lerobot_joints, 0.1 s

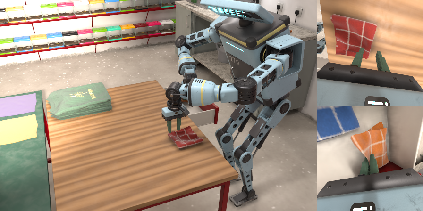R joints 77 56 -103 122 39 -91 -99, 295 -332 686, 0 -41 -91, -2 -91 41, 3. L joints 106 29 -88 69 83 -84 -49, 615 217 860, 0 0 -100, 100 3 0, 36. Torso joints 419. Base. Camera 1106 1312 1693, -30 -81 -50, -93 36 -2
{"right_j1.pos": 76.8, "right_j2.pos": 56.0, "right_j3.pos": -103.1, "right_j4.pos": 122.4, "right_j5.pos": 39.4, "right_j6.pos": -91.1, "right_j7.pos": -99.4, "right_grip.pos": 3, "left_j1.pos": 105.7, "left_j2.pos": 29.3, "left_j3.pos": -87.9, "left_j4.pos": 68.7, "left_j5.pos": 83.0, "left_j6.pos": -84.5, "left_j7.pos": -48.8, "left_grip.pos": 33, "t1.pos": 418.7, "forward.pos": 0.0, "left.pos": 0.0, "turn_left.pos": 0.0}

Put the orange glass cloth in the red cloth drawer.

{"right_j1.pos": 75.5, "right_j2.pos": 56.9, "right_j3.pos": -102.7, "right_j4.pos": 121.5, "right_j5.pos": 39.0, "right_j6.pos": -84.7, "right_j7.pos": -100.8, "right_grip.pos": 3, "left_j1.pos": 105.7, "left_j2.pos": 29.3, "left_j3.pos": -87.9, "left_j4.pos": 68.7, "left_j5.pos": 83.0, "left_j6.pos": -84.5, "left_j7.pos": -48.7, "left_grip.pos": 33, "t1.pos": 418.7, "forward.pos": 0.2, "left.pos": -0.2, "turn_left.pos": 0.0}
